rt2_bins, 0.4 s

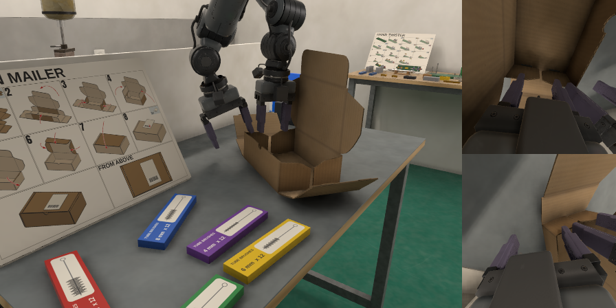R 329 89 815, 34 8 -94, 91 22 35, 90. L 438 113 830, -2 0 -100, -97 -24 2, 58. Base. Camera 263 -841 1099, 6 94 -34, 100 -6 1

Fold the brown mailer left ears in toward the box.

0 122 127 135 128 128 128 12 128 128 127 129 122 128 107 128 128 128
